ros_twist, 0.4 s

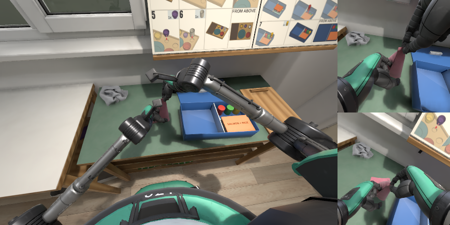R 452 -47 200, 1 24 -97, 100 3 2, 0, tips 15 42 122, 19 54 125, 6 45 63, -10 43 56, -22 42 51. L 423 -33 110, 18 -64 -75, -93 -37 9, 18, tips 15 -24 125, 15 -71 125, 6 -43 74, -10 -40 66, -22 -39 59. Base. Head -8 49. Camera 113 -11 567, 58 -9 -81, -14 -99 1

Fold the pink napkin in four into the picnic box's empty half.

right_twist: {linear: {x: 0.000, y: 0.000, z: 0.000}, angular: {x: 0.00, y: 0.00, z: 0.00}}
right_gripper: {position: 0.000}
right_thumb: {thumb_x: 0.000, thumb_y: 0.000, thumb_z: 0.000}
right_index: {index_x: 0.000, index_y: 0.000, index_z: 0.000}
right_middle: {middle_x: 0.000, middle_y: 0.000, middle_z: 0.000}
right_ring: {ring_x: 0.000, ring_y: 0.000, ring_z: 0.000}
right_little: {little_x: 0.000, little_y: 0.000, little_z: 0.000}
left_twist: {linear: {x: 0.000, y: 0.000, z: 0.000}, angular: {x: 0.00, y: 0.00, z: 0.00}}
left_gripper: {position: 0.006}
left_thumb: {thumb_x: 0.000, thumb_y: -0.013, thumb_z: 0.000}
left_index: {index_x: 0.000, index_y: 0.013, index_z: 0.000}
left_middle: {middle_x: 0.000, middle_y: 0.000, middle_z: 0.000}
left_ring: {ring_x: 0.000, ring_y: 0.000, ring_z: 0.000}
left_little: {little_x: 0.000, little_y: 0.000, little_z: 0.000}
cmd_vel: {linear: {x: 0.000, y: 0.000}, angular: {z: 0.000}}
head: {pan: 0.00, tilt: 0.00}
